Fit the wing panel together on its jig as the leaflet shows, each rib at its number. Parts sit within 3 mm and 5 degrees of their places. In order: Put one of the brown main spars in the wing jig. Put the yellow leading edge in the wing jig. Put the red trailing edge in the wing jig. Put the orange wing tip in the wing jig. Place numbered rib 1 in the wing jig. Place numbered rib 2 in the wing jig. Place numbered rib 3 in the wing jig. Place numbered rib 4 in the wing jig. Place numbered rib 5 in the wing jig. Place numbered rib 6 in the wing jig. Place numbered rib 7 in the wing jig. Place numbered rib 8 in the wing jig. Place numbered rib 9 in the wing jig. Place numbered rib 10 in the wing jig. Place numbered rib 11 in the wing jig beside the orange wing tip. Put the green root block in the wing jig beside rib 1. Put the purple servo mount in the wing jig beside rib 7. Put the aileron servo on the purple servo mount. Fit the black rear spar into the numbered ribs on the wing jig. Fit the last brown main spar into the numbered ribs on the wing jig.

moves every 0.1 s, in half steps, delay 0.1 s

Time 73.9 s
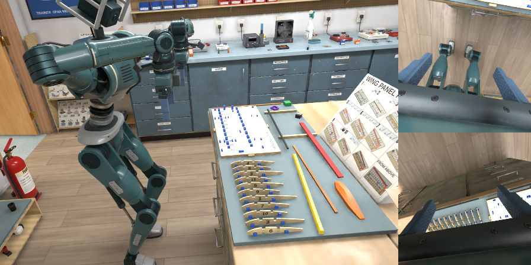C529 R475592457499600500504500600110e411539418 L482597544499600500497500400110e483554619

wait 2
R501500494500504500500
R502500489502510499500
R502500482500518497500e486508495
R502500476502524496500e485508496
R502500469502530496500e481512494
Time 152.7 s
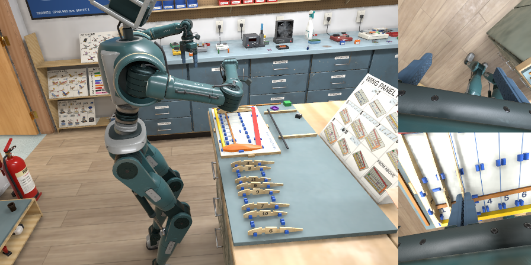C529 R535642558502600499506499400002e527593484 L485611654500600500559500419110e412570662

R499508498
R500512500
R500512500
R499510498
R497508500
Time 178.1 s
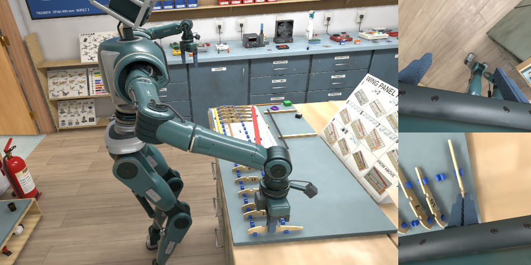C529 R544648383499600499506499400002e474572399 L485611654500600500559500419110e412570662

R497442534
R496454560
R494470581
R494486598
R494494605
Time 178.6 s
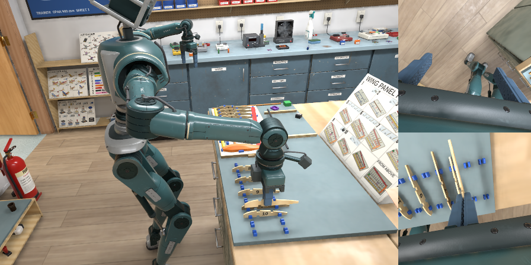C529 R543636397499600498506498400002e469568398 L485611654500600500559500419110e412570662

R494500608
R492500609
R492500609
R494500611
R495502610
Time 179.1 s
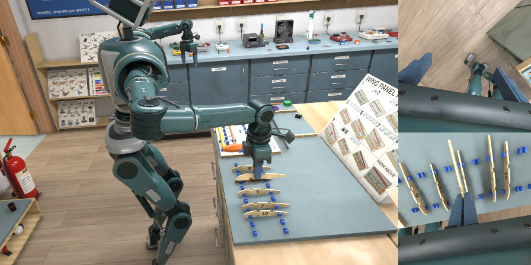C529 R541636426500600499506499400002e471569399 L485611654500600500559500419110e412570662

R492502609
R492500609
R494500611
R495502610e561536530
R494500608e567530538
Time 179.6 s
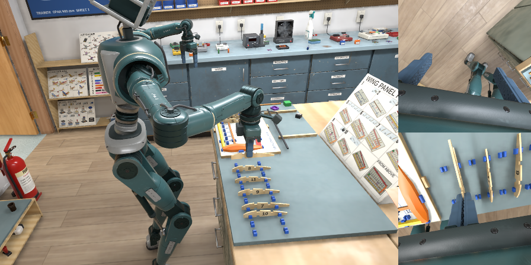C529 R539636454500600499506499400002e483577403 L485611654500600500559500419110e412570662

R492500609e570532546
R494500611e570538553
R494502611
R494500611
R492500609
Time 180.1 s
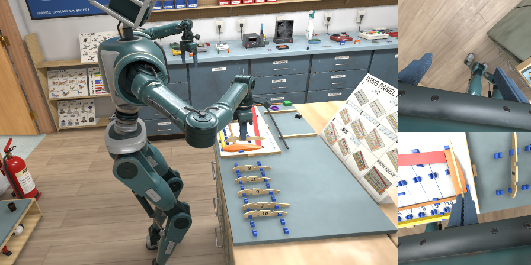C529 R538636483500600499506499400002e501586416 L485611654500600500559500419110e412570662

R494500608
R494502608
R494502611
R493502606
R493506599e541492584
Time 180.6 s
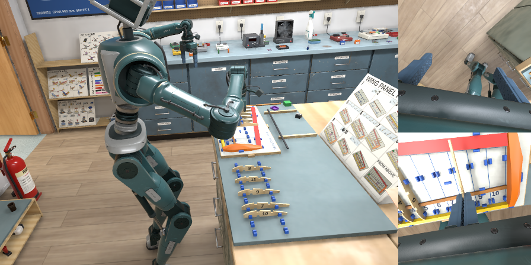C529 R536636512500600498506498400002e518594438 L485611654500600500559501419110e412570662

R494512588e532488575
R495518575e520500562
R498526548
R499528523
R499518506
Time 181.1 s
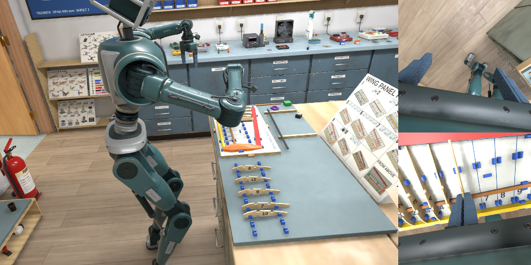C529 R535641530500600498506498400002e525594457 L485611654500600500559500419110e412570662

R500506500
hold
hold
R502504499
R503508500501502502500
R503512500
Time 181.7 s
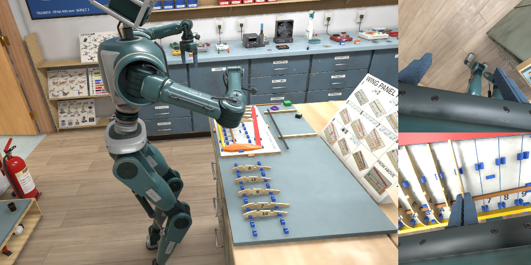C529 R535643531500600499506499400002e524595457 L485611654500600500559500419110e412570662

R501512502
R498510501
R496508501
R497508500
R499510498
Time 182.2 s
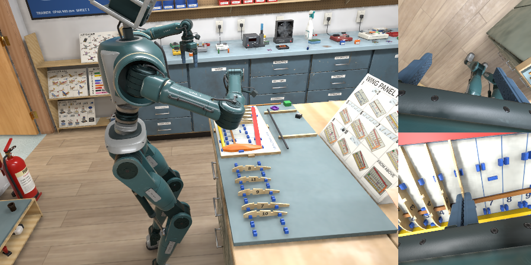C529 R535645531500600499505499400002e524597457 L485611654500600500559500419110e412570662

R502512499
R500510500
R500506500
hold
hold
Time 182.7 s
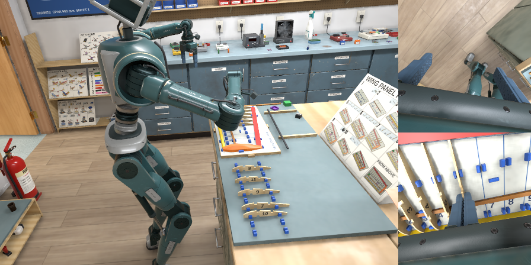C529 R535647531500600499505499400002e524598457 L485611654500600500559500419110e412570662

R500500500500500500512
hold
hold
hold
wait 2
R500478497
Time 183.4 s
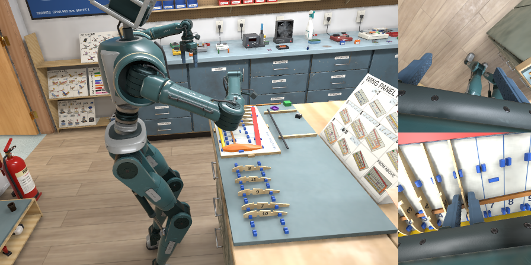C529 R535647531500600499505499400014e523598457 L485611654500600500559500419110e412570662

R500458490
R503454463
R504468433500500500503
R507480407
R506492395
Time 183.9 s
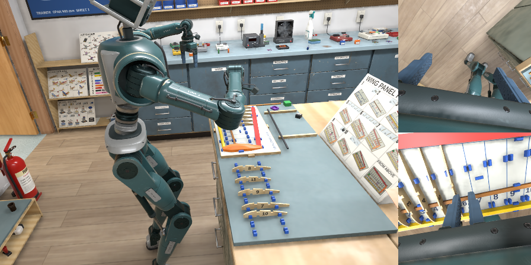C529 R536639523501600500505500400015e523594450 L485611654500600500559500419110e412570662

R508498391
R508500388
R507500387
R506500385
R507500387
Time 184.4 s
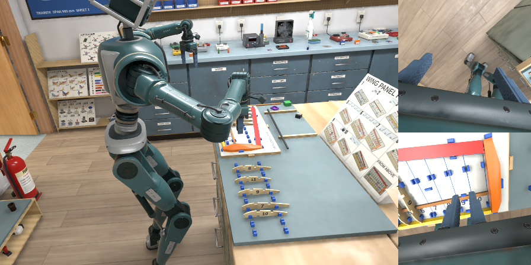C529 R537638495500600500505500400017e510589425 L485611654500600500559500419110e412570662

R507500387
R507500387
R509500385
R508500388
R507500387
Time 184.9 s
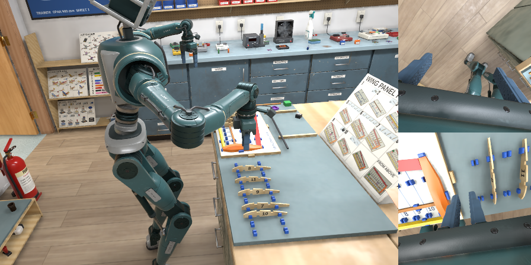C529 R539638465500600500505500400017e491581407 L485611654500600500559500419110e412570662

R507500387
R507500387
R508500388
R508500388
R506502389
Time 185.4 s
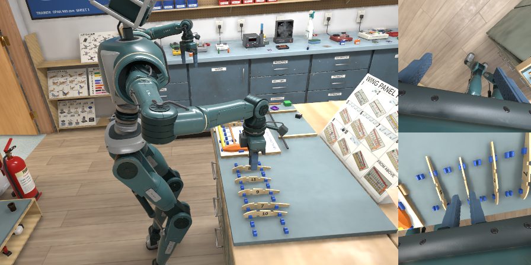C529 R541638435499600500505500400017e476572400 L485611654500600500559500419110e412570662

R506504395
R507510407
R504516420
R504524448
R501526474
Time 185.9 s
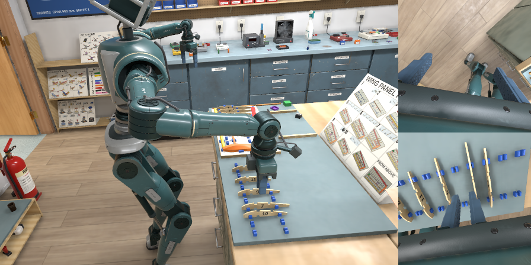C529 R542640410499600500505500400017e470568398 L485611654500600500559500419110e412570662

R500518493
hold
hold
hold
R503508500500498500500
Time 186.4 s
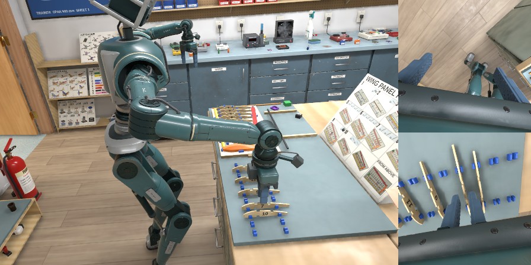C529 R542644406499600500505500400017e471569399 L485611654500600500559500419110e412570662

R503516500499498498500
R501524502
R500526500
R500522500
R500516500
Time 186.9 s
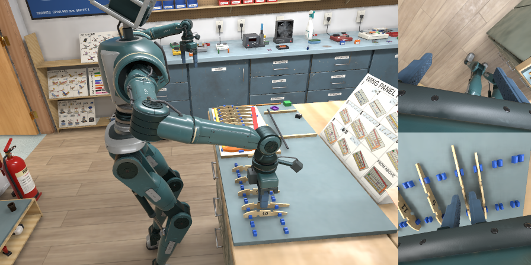C529 R543649406500600499506499400017e472570399 L485611654500600500559500419110e412570662

hold
hold
hold
R500500500500500500483
hold
hold
